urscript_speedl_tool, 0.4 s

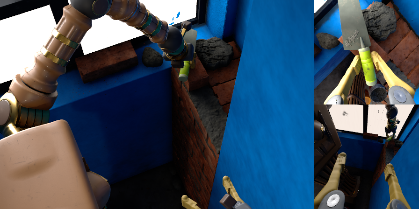R 81 1059 345, -49 42 76, 87 18 46, 100. L 48 1226 824, 24 94 25, 97 -20 -16, 25. Camera 1366, -3 88 48, 100 3 0

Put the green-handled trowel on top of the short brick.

speedl(in_tool([0.000, 0.000, 0.000, 0.00, 0.00, 0.00]), a=5) # right
rq_move(0) # right
speedl(in_tool([0.000, 0.000, 0.002, 0.00, 0.00, 0.00]), a=5) # left
rq_move(217) # left
